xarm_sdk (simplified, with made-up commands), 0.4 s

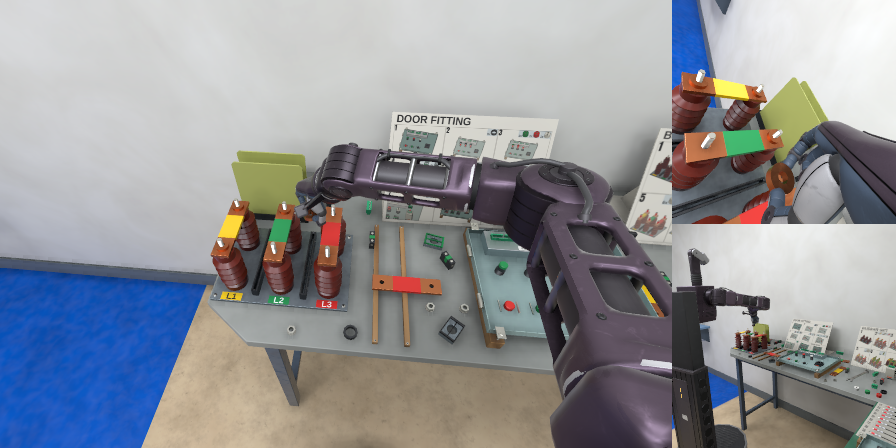R 580 -30 228, 0 0 -100, 91 42 0, 13, tips 14 21 91, 15 55 92, 5 38 53, -8 36 47, -18 35 43. Base. Head -9 49. Camera 129 -11 716, 65 -10 -75, -15 -99 0
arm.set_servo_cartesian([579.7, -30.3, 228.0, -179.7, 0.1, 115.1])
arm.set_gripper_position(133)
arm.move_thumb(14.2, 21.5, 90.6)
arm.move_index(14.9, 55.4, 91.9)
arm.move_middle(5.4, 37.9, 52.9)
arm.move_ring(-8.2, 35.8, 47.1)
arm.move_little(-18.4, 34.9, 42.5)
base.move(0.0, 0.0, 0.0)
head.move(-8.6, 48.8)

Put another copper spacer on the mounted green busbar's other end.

arm.set_servo_cartesian([579.6, -31.3, 228.1, -179.8, 0.0, 115.1])
arm.set_gripper_position(0)
arm.move_thumb(14.1, 26.8, 88.4)
arm.move_index(15.6, 47.1, 88.4)
arm.move_middle(5.5, 38.0, 52.8)
arm.move_ring(-8.3, 35.3, 46.8)
arm.move_little(-18.2, 35.1, 42.2)
base.move(-17.9, 23.6, 6.5)
